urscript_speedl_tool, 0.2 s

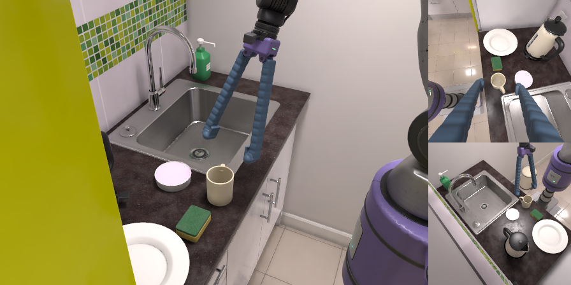R 45 641 829, -27 92 -27, -73 -1 68, 129. Camera 1717, 0 61 79, 100 0 0

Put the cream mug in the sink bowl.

speedl(in_tool([0.011, -0.028, 0.009, 0.05, 0.02, -0.12]), a=5)
rq_move(82)
